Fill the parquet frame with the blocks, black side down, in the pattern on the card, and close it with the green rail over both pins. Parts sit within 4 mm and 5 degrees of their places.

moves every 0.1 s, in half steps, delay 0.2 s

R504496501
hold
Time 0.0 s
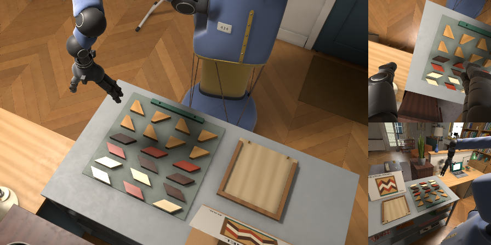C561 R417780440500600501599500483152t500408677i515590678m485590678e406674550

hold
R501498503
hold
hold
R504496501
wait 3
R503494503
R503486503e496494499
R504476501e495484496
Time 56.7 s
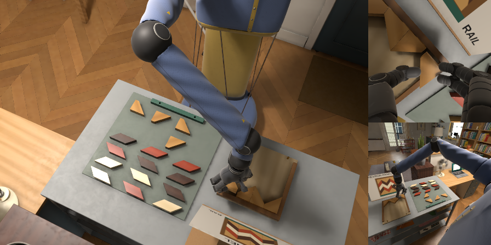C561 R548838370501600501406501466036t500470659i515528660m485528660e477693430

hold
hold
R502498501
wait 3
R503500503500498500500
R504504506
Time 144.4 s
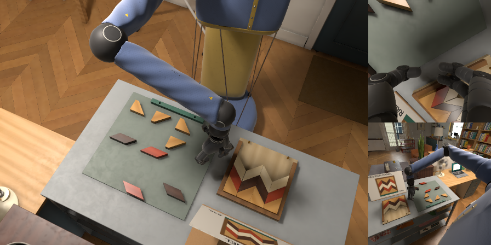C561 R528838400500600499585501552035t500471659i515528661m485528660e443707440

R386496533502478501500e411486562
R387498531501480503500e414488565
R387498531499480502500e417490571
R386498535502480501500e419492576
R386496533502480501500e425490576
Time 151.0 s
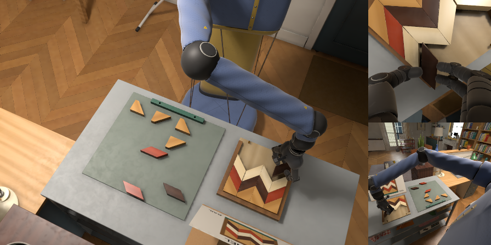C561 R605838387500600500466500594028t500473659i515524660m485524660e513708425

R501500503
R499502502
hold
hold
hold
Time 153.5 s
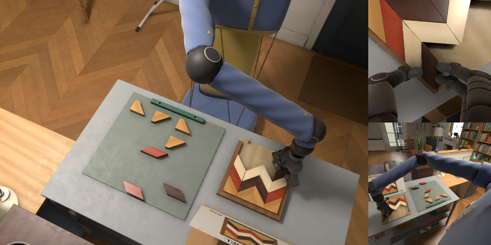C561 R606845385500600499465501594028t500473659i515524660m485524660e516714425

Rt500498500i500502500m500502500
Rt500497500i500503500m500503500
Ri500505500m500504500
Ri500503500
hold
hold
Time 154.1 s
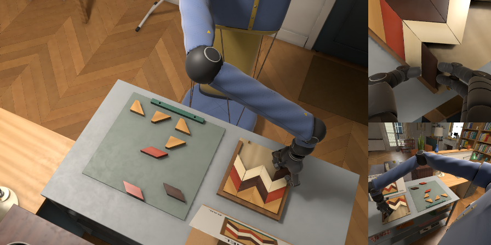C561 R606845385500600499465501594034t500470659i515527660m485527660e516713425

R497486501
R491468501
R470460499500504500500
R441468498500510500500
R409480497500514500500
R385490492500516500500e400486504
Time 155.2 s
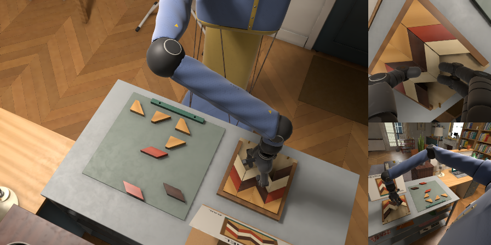C561 R572838383500600499481501598035t500470659i515528661m485528660e484706427

R373498491502518501500e405492529
R374498492500520500500
R374498492500520500500
R371498488502518501500
R373496485501518503500e428498536
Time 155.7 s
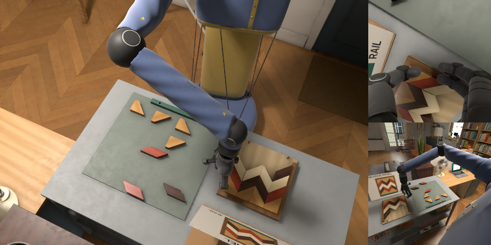C561 R536838380501600499499501600035t500470659i515528661m485528660e454705435

R375496484499518502500e432496538
R376496482500518500500e436498537
R375496479500518500500
R374498477499520502500
R375498479499520502500
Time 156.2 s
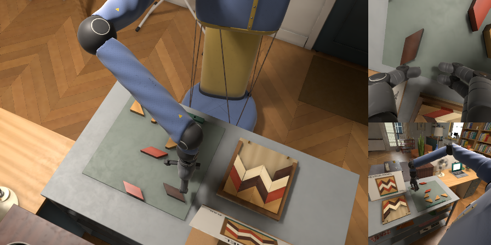C561 R500838376501600500517500599035t500470659i515528661m485528660e432704447

R374494477499518502500
R379498479499516502500e469504524
R388504480499516502500
R411506485499514502500
R442510490499510502500
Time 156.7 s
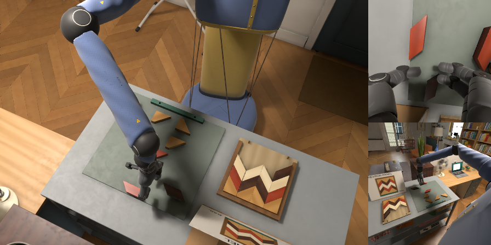C561 R464838369500600500534500594035t500470659i515528661m485528660e419704456

R469510497
R491504501
R502500501
R504498501
R502498501500502500500
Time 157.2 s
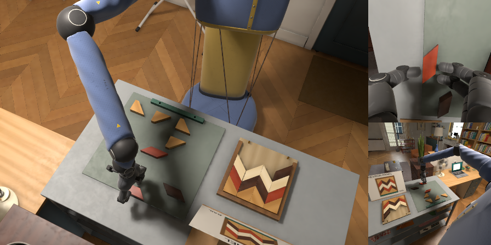C561 R449841367500600500541500591035t500470659i515528661m485528660e415707459

hold
hold
R503496503
R503498503
R504508501
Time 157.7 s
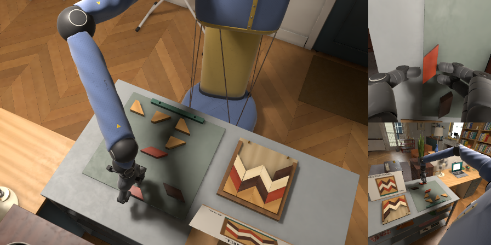C561 R449841366500600500542500591035t500470659i515528661m485528660e415707459

R502520501
R501526503
R501524503
R502512501498502499500
hold
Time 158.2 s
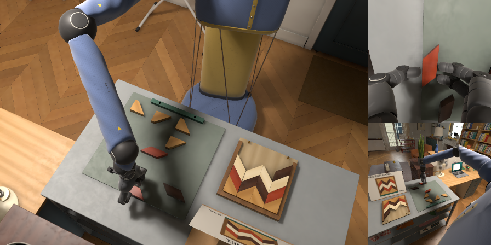C561 R449846367500600500542500591035t500470659i515528661m485528660e416710458

hold
hold
hold
hold
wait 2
R503496503
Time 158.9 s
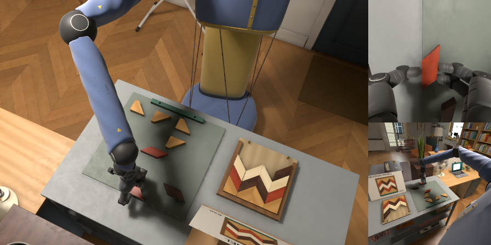C561 R449848366500600499543501590035t500470659i515528661m485528660e416711458

hold
R504496501
hold
Rt500507500i500494500m500495500
hold
Rm500495500
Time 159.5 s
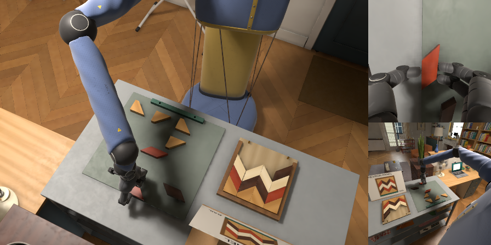C561 R450848366500600499543501590035t500470659i515528661m485528660e416711458

Rt500499499i500499499m500499500
Rt500502498i500497498m500498499
Rt500504497i500496498m500497498
Ri500497499m500498499
Rt500505498i500496499m500497499
R502486501m500496499
R504466501t500506497i500495498
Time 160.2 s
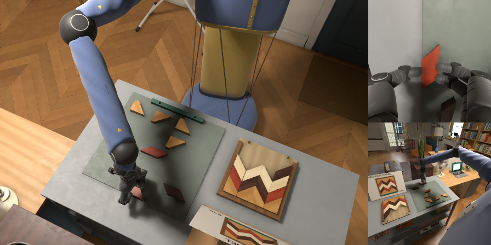C561 R450848366500600499543500590028t500473659i515524660m485524660e416711458

R511454504m500495498e500476500
R525452508499504502500
R546462509502508501500
R572480513502510501500
R593496519500514500500
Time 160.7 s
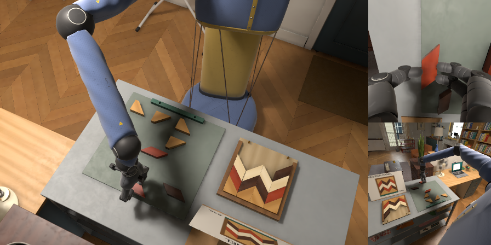C561 R453839367500600499545501590028t500474659i515524660m485524660e415706459

R612500522500516500500e529512475
R622496524500518500500e538510468
R625496525502518501500e547514462
R627498526503518499500e551520462
R627500526501520498500
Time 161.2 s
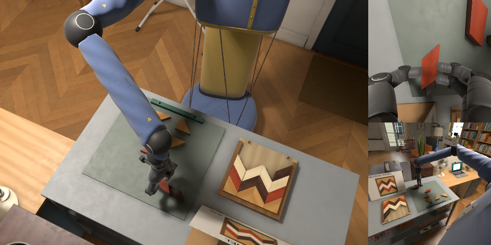C561 R481837372499600499557501582028t500474659i515524660m485524660e422707454

R625496525500520500500
R627496528500518500500
R628498524501518498500e569516460
R625498525501520498500e574512460
R627496526500520500500e579514462
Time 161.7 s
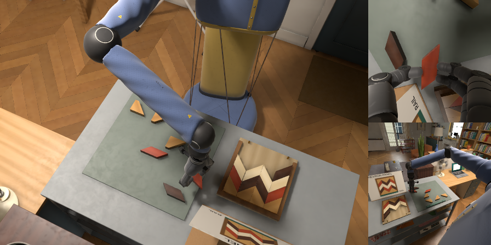C561 R516838379499600499571501570028t500474659i515524660m485524660e437712443

R627498526500518500500e591494460
R625498525500518500500e594488462
R628496524501520498500
R625498525501520498500
R624496525500518500500
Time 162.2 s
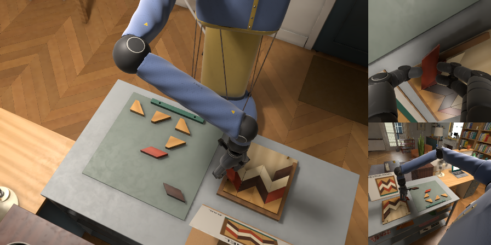C561 R551838385499600500583501555028t500473659i515524660m485524660e461711433

R621500526500518500500e610478476
R615502524498518499500e606474481
R598498519498514499500
R573500518501510498500
R548498510500508500500e552476494
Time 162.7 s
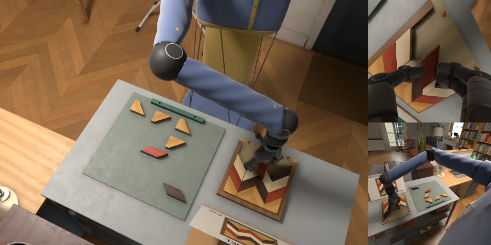C561 R584838391499600500592501539028t500474659i515524660m485524660e489710426

R526496506e536472497
R512496502e513492499
R503502503
hold
R501500503
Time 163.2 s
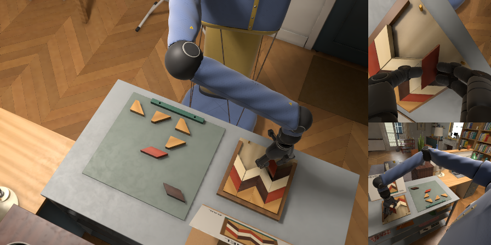C561 R593838393499600500594501535028t500474659i515524660m485524660e501708425

hold
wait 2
R503502499
R503506497500502500500
R503508499
R503508499
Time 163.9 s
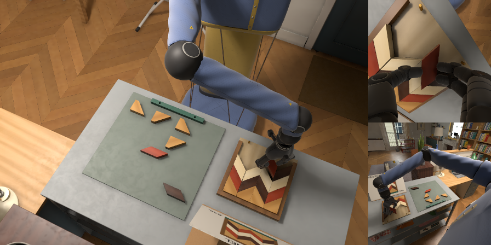C561 R593839393499600500594501535028t500474659i515524660m485524660e501709425

R503512499
R503516497
R502516494
R500514494
R500508496
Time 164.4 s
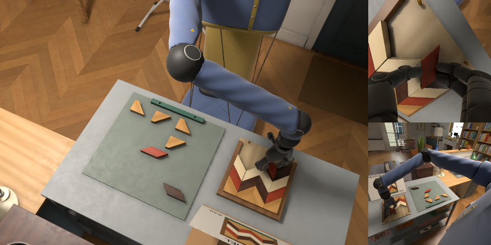C561 R593843392499600500594501534028t500474659i515524660m485524660e502712425

R501504498
hold
hold
R502498501
hold
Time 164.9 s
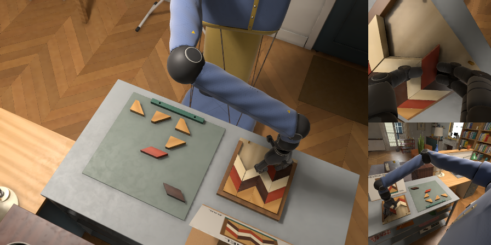C561 R593845390499600500594501534028t500473659i515524660m485524660e502713425

Rt500505497i500497499m500496498
Rt500502500i500499500m500499500
Rt500499500i500501500m500501500
Rt500498500i500502500m500502500
Rt500496500i500504500m500504500
Rt500497500
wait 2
R501494503
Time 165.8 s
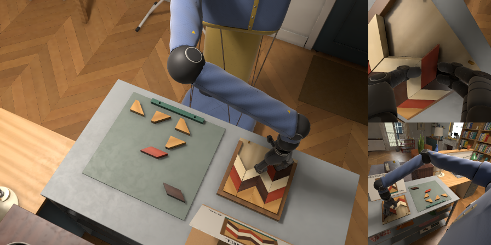C561 R593845390499600500594501534035t500470659i515527660m485527660e503713425

R497478503
R485462505500496500500
R458460507500492500500
R431470512500488500500e431466505
R404486516500482500500
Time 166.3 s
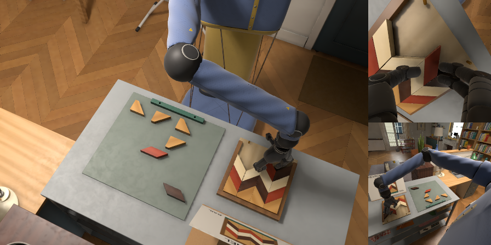C561 R590840391499600500593501536035t500470659i515528660m485528660e500710425

R383494519500478500500
R376500520502478501500e388482523
R376498520502478501500e397478527
R378496521502478501500e395480532
R381496520502478501500e396482537
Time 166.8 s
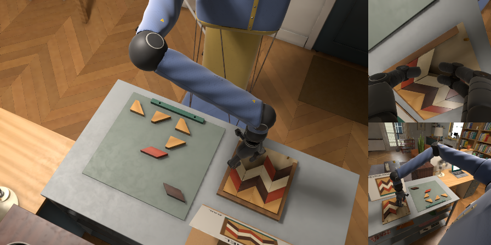C561 R561838395500600499585501553035t500470659i515528660m485528660e474703429

R378498521502476501500e400484541
R377498519501476503500e401482545
R378500521499478502500e406484549
R379496519500478500500e406486554
R376496520502478501500e409488557
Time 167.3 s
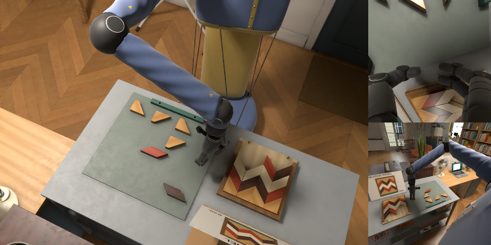C561 R526838401500600499571501571036t500470659i515528660m485528660e445696440

R376498520502478501500e414484561
R378498521501478503500
R379496519499478502500
R388500518500478500500e414524572
R401508517502482501500e417550571
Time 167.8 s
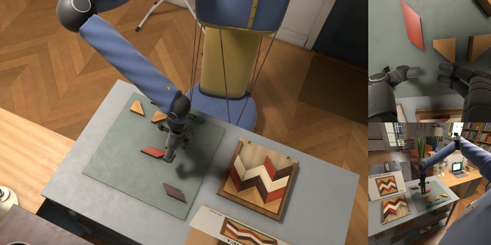C561 R491838406500600499554501584036t500470659i515528660m485528660e420691457

R428514513499488502500e444552551
R457514507499492502500e469534529
R482506502e487516512
R499502502
hold
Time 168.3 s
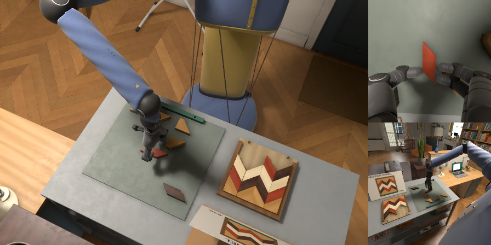C561 R470841409500600499542500591036t500470659i515528660m485528660e402700473

hold
hold
R501508503
R502522501
R502528501500498500500
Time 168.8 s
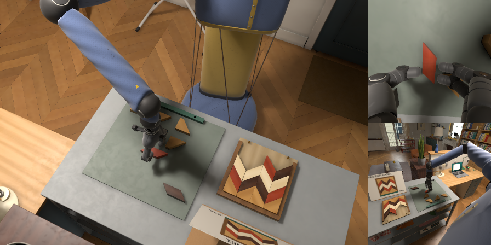C561 R470841409500600499542501591036t500470659i515528660m485528660e402700473

R504524501
R504512501
R502500501
hold
hold
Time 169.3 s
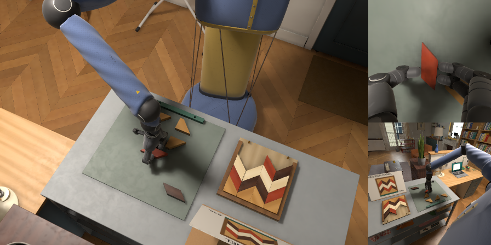C561 R470848409500600500541500591036t500470659i515528660m485528660e402704472

Rt500507500i500495500m500496500
Rm500495500
Ri500495500m500495500
Rt500499499i500499499m500499500
Rt500501498i500498499m500499499
Rt500502497i500497498m500499499
